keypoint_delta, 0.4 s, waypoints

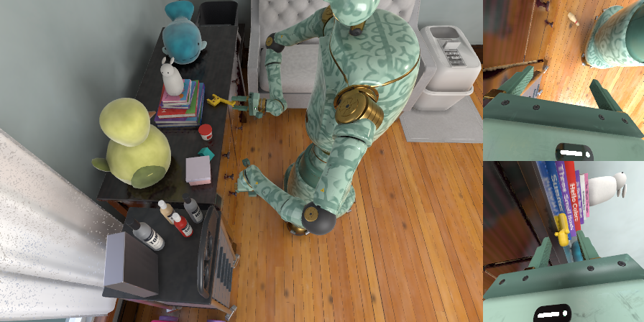R -95 952 937, -99 0 17, 0 -100 0, 50. L -21 1032 506, -2 97 26, 100 1 2, 110. Camera 1833, -5 84 53, 100 6 0

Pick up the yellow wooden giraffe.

R497500501500501499499501499 L500500500
